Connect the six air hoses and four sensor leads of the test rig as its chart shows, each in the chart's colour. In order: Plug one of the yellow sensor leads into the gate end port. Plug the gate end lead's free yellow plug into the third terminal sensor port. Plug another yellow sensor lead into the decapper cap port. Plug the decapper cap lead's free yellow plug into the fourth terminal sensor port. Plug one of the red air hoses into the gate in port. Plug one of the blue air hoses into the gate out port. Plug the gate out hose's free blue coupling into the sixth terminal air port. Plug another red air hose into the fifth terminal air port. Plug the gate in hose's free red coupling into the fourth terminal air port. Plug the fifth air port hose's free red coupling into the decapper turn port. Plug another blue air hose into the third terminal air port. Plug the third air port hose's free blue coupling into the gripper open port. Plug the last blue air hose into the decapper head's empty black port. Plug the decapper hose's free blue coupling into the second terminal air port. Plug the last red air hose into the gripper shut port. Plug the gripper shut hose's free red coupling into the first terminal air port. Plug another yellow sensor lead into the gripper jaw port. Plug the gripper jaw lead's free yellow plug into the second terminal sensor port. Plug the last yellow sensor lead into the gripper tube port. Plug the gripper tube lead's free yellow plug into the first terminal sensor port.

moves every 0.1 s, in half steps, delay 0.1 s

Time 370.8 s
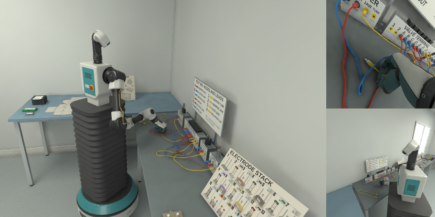C521 R503708646500600505600500501000t518537606i520549607m507544565r490541558l479540552e427656581

R509496472l500501499
R507496478r500501499
R506498488t502514492i503489491r500501500
R502500496t501506497i501499497m500501503r500500503l500500502
Rt500496500i499511500m500497506r500498508l500499503
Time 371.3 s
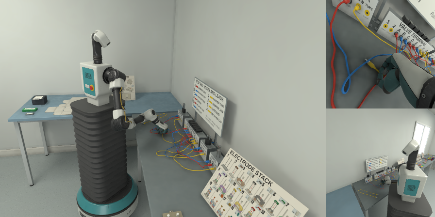C521 R505708641500600505600500501000t518537606i520550607m507545564r490542557l478541552e431651574

R498496502t500491501i498516501m499499506l501498507
R498490504t499488502i497516501m499500506
R500484504t500492501i498509501m500501506r500500502
R500476502t500497500i499503500r500500502l500500502
R500464502t500500499i500499500m500500502
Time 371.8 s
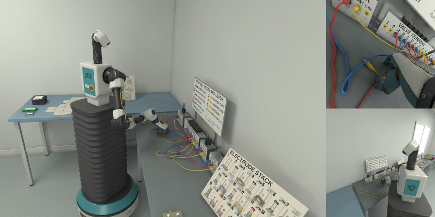C521 R505706641500600505600500500014t517527607i517567608m506544573r490540565l479539558e432650573

R500452502t500501500m500500501
R498442502t500501500
R498442502
R498454502
R500472504
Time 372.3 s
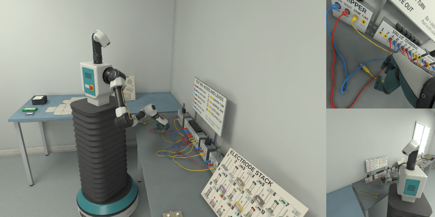C521 R505695640501600505600499501012t517528607i517566608m506544574r490540566l479539559e441642566

R500488504
hold
hold
hold
R500488502
R500478502502500500500
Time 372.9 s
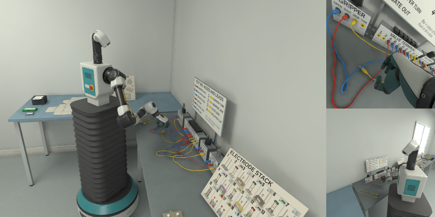C521 R505692640500600505600500500012t517528607i517566608m506544574r490540566l479539559e443640565

R500470502508506500500
R498472504516512499500
R494492510524520499500
R493514514530524499500
R493536516536528497500
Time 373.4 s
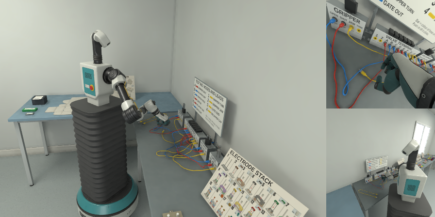C521 R505688641502599517600500491012t517528607i517566608m506544574r490540566l479539559e448632561

R493542516536528495500
R496542514530524493500
R498536514524518493500
R502526514514510496500
R500520510
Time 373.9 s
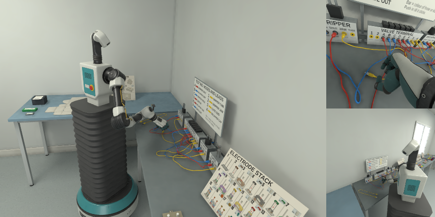C521 R504697645512591540596500472012t518528607i517566608m506544574r490540566l479539559e430645567

R502510508
R500504504
hold
hold
hold
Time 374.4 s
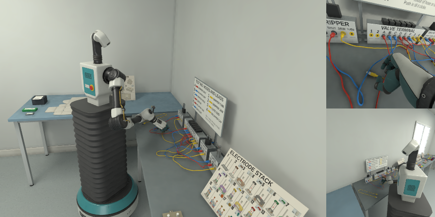C521 R505700646512591541596500471012t518528607i517566608m506544574r490540566l479539559e428647568

R502504510
R505512518500498500500
R505522524
R503528524500498500500
R503530520
R502528514
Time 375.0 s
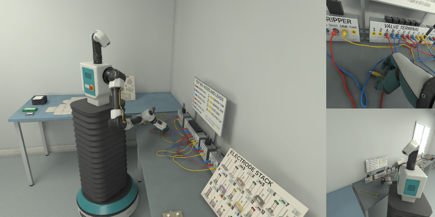C521 R506705650512591541596500473012t518528607i517566608m506544574r490540566l479539559e425653576

R500524506
R498520502
R500512502
R500506502
hold
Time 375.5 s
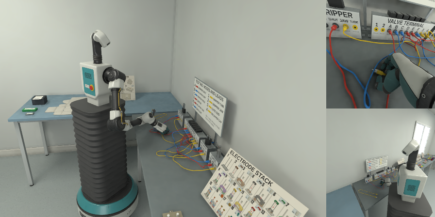C521 R506709651512590541596500473012t518528606i517566607m506544574r490540566l479539559e423655578

Rr499501500
Rt500504501i501495501
hold
hold
Rt499503500i500495500
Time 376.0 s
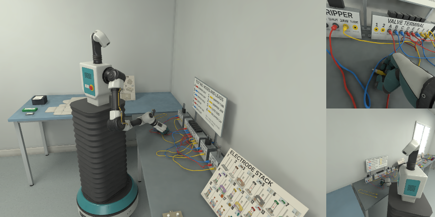C521 R506709651512590541596500473007t518531606i518562608m506544574r490541566l479539559e423655578

Ri500495500
Rt499498500i500495500
Rt499496500i500495500
Rt500502499i501497499
Rt501512495i502490494m500500497r500500498l500500498
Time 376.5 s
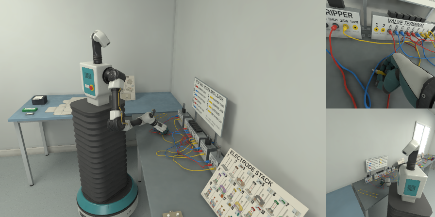C521 R506709651512590541596500473004t518531605i519556607m507544574r490541566l479539559e423655578

Rt502521490i504485489r500500497
Rt502522488i504482487m500500497l501500497
Rt502521488i504482488m500500497r500500497
Rm500500497r500500497l501501498
Rt502521488i504481487m500500497l501500498
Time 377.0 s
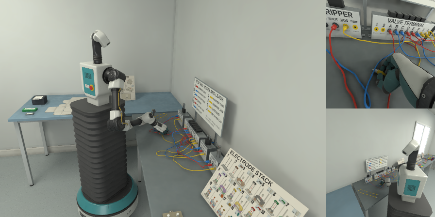C521 R506709651512590541596500473000t519535605i519555607m507544570r490540563l479540556e423655578

R500504500m500500497r500500497l500500498
hold
Rt502521487i505480486m500500497r500501497l500500498
hold
R498502496m500500497r500501497l500501498
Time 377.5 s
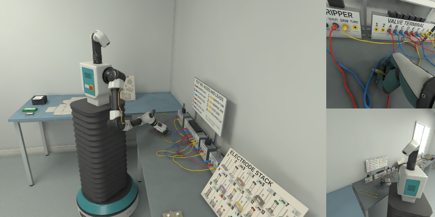C521 R506709651512590541596500473000t519536605i519555607m507544565r490541559l478540553e423655578

R496500490
R495498482
R493494476t502522487i505479486m500501499r500501499l500501499
R491488478
R493480484t502520487i505480486m500501499r500501499l500501499
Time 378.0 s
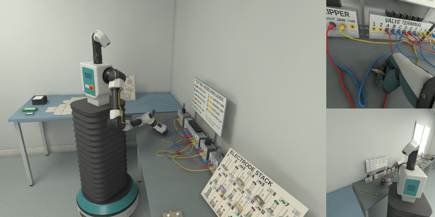C521 R505708646512591541596500473000t519536606i519555608m507545563r490542556l478542551e424651573

R496466492t501519488i504481487r500501499
R498452498t501515492i503485491m500501498r500501498l500501499
R504440502t500511494i502488493
R512436502m500500499r500501499
R518442499m500500501l501499500
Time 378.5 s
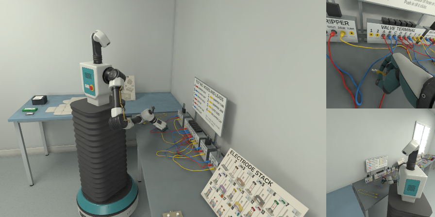C521 R505697645512590541596500473000t518535607i522555609m507546561r490543555l477543550e432643565

R520456499
R518474499
R510486502
R504492504
hold
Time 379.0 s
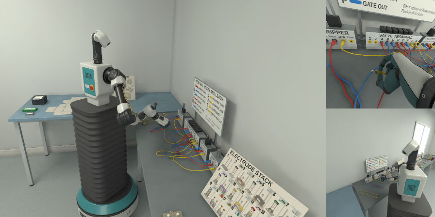C521 R509691644512591541596500473000t517535607i522555609m507546562r490544555l478542550e443635561

hold
hold
hold
R510494504
R522488505498506498500
R530486507498518496500
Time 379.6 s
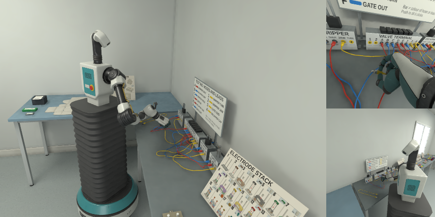C521 R511690645512591540596500472000t517535607i522555609m507546562r490544555l478542550e445634561

R530488509500534492500
R534492509500550486500
R540494509497562484500t502513493i499488492r500500501
R546500510495570482500t502515491i499486490
R550508512491576482500t503517490i501484489
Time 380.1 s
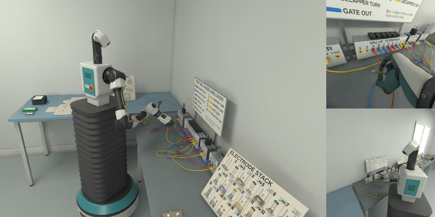C521 R521688645536588530576490436000t517535607i520555609m507546562r490544556l478542550e434657585

R550518512489580482500t503519488i503481487
R549522514487580484500t504521487i504480485
R546522512485576485500t503523485i505478483
R542522513484572487500
R538520511486564491500t502519488i504481486
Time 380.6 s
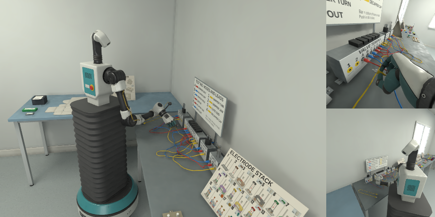C521 R533694647554583490521475406000t517536606i519555609m507546562r490544556l478542550e442665623

R532516511488558492500t501515491i503484489m500500499r499500499l500501499
R528512507490548496500t501513493i503486491l500501500
R522508505490538498500
R520508503494524498500t500511494i502488492
R518506503496512500500m500500501
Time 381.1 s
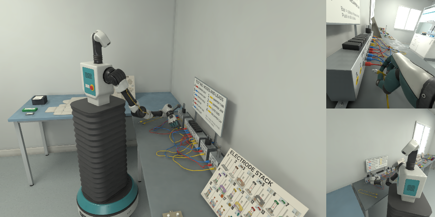C521 R540697648549579463484467407000t517535607i519555609m507546561r489543555l478543550e456656644

R514506502498506500500
R508502502
R502500502
R500498500
hold
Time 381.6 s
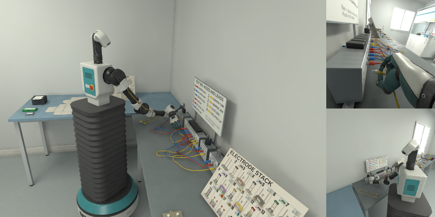C521 R543699648548579461482466408000t516535607i520555609m507546562r489543555l478543550e459652648

hold
R498496500
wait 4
R496494496
hold
hold
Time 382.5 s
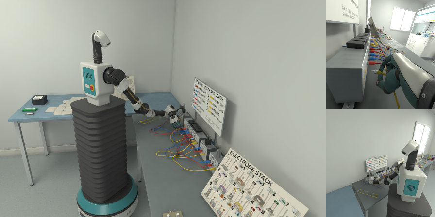C521 R543698648548579461482466408000t516535607i520555609m507546562r489543555l478543550e459653647

R496496500
hold
hold
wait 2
R500490500500490504500
R500486500500480508500
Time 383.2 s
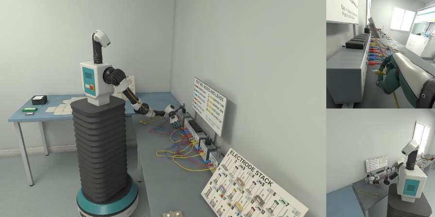C521 R543698648548579462484466407000t516535607i520555609m507546562r489543555l478543550e459653647

R504486500500482506500
R508492502
R516496503
R518496505
R514496504
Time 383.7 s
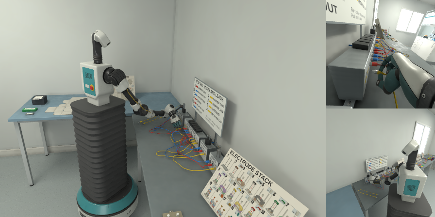C521 R546697648548581466492465406000t516535607i520555609m507546562r489543555l478543550e459654645

R510496504
R506492502
R508488502
R508486502
R510486504500498500500t502513493i502486490r500500501l501499501
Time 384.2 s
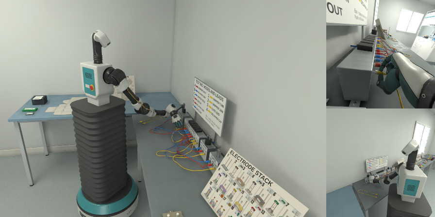C521 R548696649548581466492465406000t514535607i520555609m507546562r489543555l478543550e461652647

R512488506t503515492i502484488
R514490505t504518490i503482486
R516492505t506520489i505480484
R516492505500502498500t507521487i505478481
R514492507t508522487i505477481
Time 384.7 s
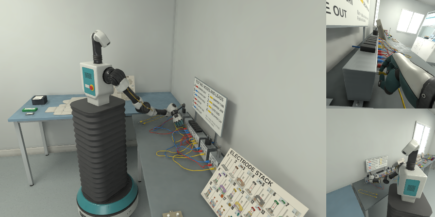C521 R550696649548581466492465407000t511536606i519555609m507546562r489543556l478542551e463650649

Ri506477480
R512494506
hold
hold
R510492504
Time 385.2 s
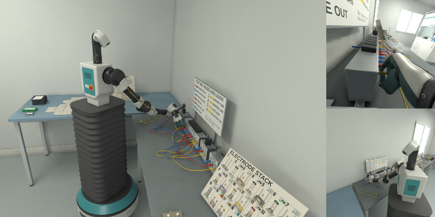C521 R550696650548581465492465407000t509537605i518555609m507546562r489543556l478542551e464649650

hold
Rt511520488
hold
hold
R512490506502498500500
R516488505502496500500
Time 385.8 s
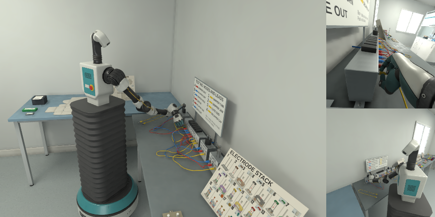C521 R550696650548581466492465407000t509537605i518555609m507546562r489543556l478542551e464649649

R516486507t511521486i506478482
R512488508
R508490508
R508492508
hold
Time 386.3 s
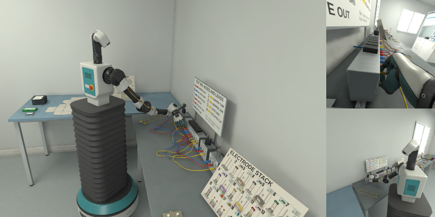C521 R551695650548581467493466406000t510537606i518555609m507546562r489543556l478542551e464649649

R508492506
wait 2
R504492504
R500494502
R494496498500500498500
R488496498500502498500t508517490i504482488
R490496498t502506497i501493496
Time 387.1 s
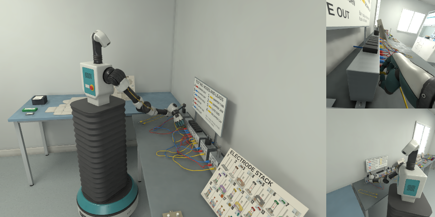C521 R551695650548581467493466406000t510537606i519555609m507546562r489543556l478542551e463650648

R496496500t499499500i500501500
Rt499497500i500503500
Rt500495500i500505500
Rt504491501i499510498m500499505r500498504l500500503
R498496500t506494500m500499506r500499504l500499503
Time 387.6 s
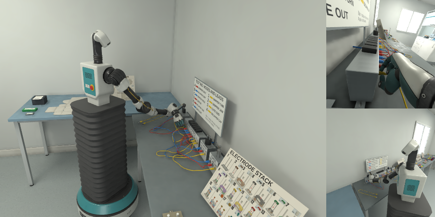C521 R551695650548581467492466406004t510533606i518559609m507546562r489543556l478542551e463650648

R498492502t506498500i499504499m500498508r500499505l501498506
R494486504m500499507r500500502
R492478508t502502500r501498504l500500503
R488472510t501499500i500501500m499500503r500498504l500500502
R480470511500494500500l500500502
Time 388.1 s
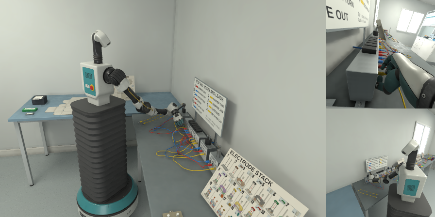C521 R550693651548581467492466406010t516529606i517565608m507544573r490541563l478540557e463650648

R470474507500484500500r500500502l501499502
R462478505502468500500m500500501
R458480505504454502500
R454482508506440502500
R448484512506430504500
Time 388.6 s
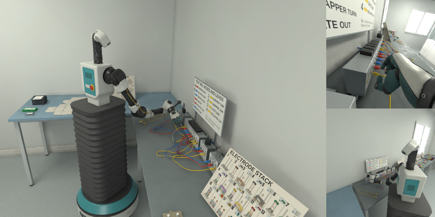C521 R543688653554582480515468407012t517528606i517566608m506543574r490540566l479539560e449661634

R444488514506424504500
R445492516506420504500
R445494516506418504500
R445496518504416506500
R443498520504416506500
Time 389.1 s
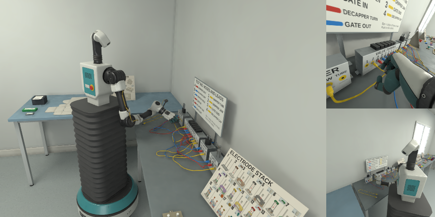C521 R530687658550584519570474434012t517528606i517566608m506543574r490540566l479539560e432665605

R445498522502416508500
R445500522502416508500
R447500522500416508500
R447502522498416510500
R447500524498416510500
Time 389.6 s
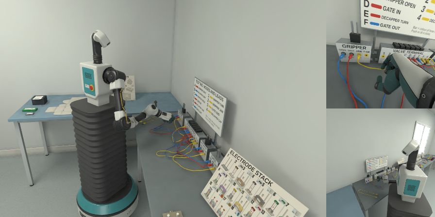C521 R516687664521586546598479495012t517528606i517566608m506543574r490540566l479539560e436651575

R447500524496416508500
R449502524496418508500
R453500522496424506500
R459500519494432504500
R463500519494438504500
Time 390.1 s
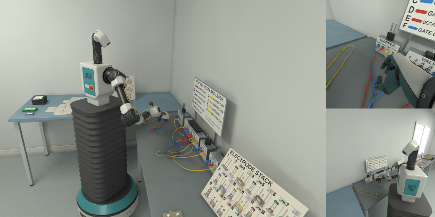C521 R500688669481588543578486562012t517528606i517566608m506543574r490540566l479539560e454631564

R467500519494442504500
R467500519494442502500
R465502517492440500500
R459500519492436500500
R451500522492428500500
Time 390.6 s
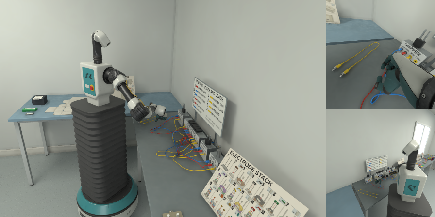C521 R492689672464589527544491589012t517528606i517566608m506543574r490540566l479539560e465627569

R445498526492420500500
R443498526492418500500
R445498526492420498500
R451500522492430496500
R457500520494442496500
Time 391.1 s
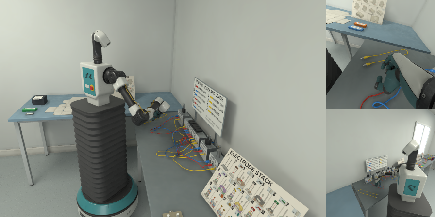C521 R479689676458590496482496598012t517528606i517566608m506543574r490540566l479539560e461649591

R461500515494458498500
R464500513496474498500
R474498509498486498500
R486498504
hold
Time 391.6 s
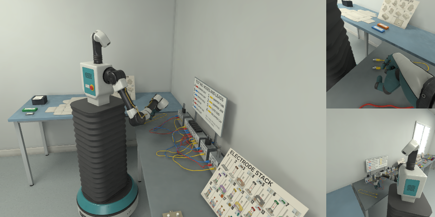C521 R471690679463591482456500590012t517528606i517566608m506543574r490540566l479539560e455657604

R498498502
R498498502
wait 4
R500498502
hold
R498498502500498500500
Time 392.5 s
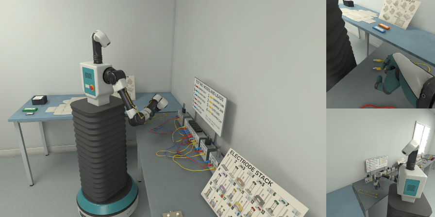C521 R471690679462591482456500590012t517528606i517566608m506543574r490540566l479539560e455657604

R498498502
hold
hold
B503504499
B512514498
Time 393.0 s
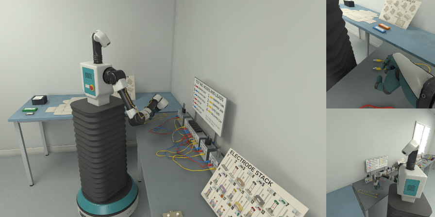C521 R471690679462591482455499589012t517528606i517566608m506543574r490540566l479539560e455658605

B522524498
B527529498
B523525498
B513514498
hold
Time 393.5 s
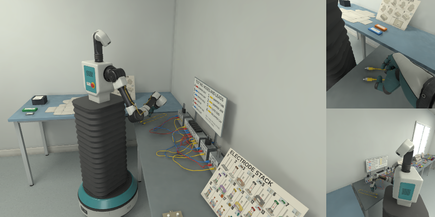C521 R468690697463591481456501590012t517528606i517566608m506543574r490540566l479539560e452658620

hold
hold
hold
hold
hold
